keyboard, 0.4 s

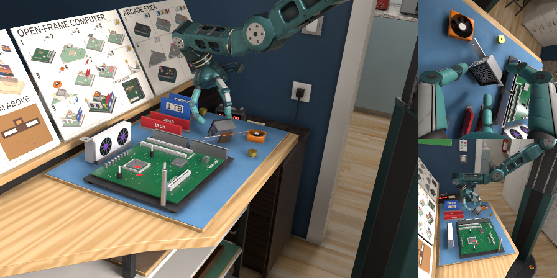R 65 479 1224, 29 79 -54, -58 -31 -76, 82, tips 0 -49 152, 43 25 152, -43 25 152. Base. Camera 563, 3 41 91, 100 -7 0

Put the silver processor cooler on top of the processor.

> d7 f24 s14
